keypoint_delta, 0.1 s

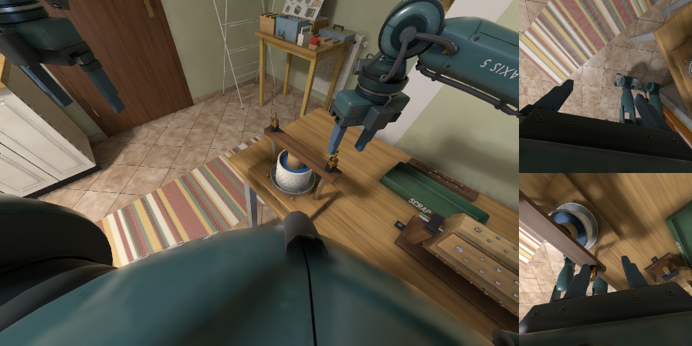R 196 268 287, 0 100 -2, 99 0 16, 56. L -328 177 314, 0 100 0, 98 0 -19, 110. Base. Camera 477, 0 79 62, 100 0 0

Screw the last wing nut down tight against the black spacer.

R516500491505500496495500504 L501500500 B500500500
